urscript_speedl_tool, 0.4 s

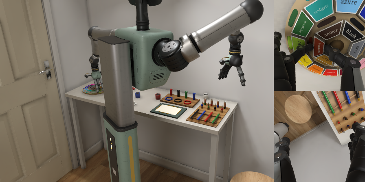R 506 524 1381, 0 100 0, -47 0 88, 126, tips 0 -75 145, 23 74 147, 0 74 147, -23 74 147. L -371 767 2007, 0 100 -3, -43 3 90, 21, tips 0 19 144, 23 -82 143, 0 -20 147, -23 -84 143. Base. Camera 797, -2 38 93, 100 6 0

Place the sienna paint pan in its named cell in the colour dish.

speedl(in_tool([0.000, 0.001, 0.000, 0.00, 0.00, 0.00]), a=5) # right
rq_move(0) # right
set_thumb([0.000, 0.000, 0.000]) # right
set_index([0.000, 0.000, 0.000]) # right
set_middle([0.000, 0.000, 0.000]) # right
set_ring([0.000, 0.000, 0.000]) # right
speedl(in_tool([-0.010, -0.021, -0.061, 0.01, -0.02, 0.09]), a=5) # left
rq_move(192) # left
set_thumb([0.000, 0.010, 0.000]) # left
set_index([0.000, 0.000, 0.000]) # left
set_middle([0.000, -0.013, 0.000]) # left
set_ring([0.000, 0.000, 0.000]) # left
set_base([0.000, 0.000, 0.000])
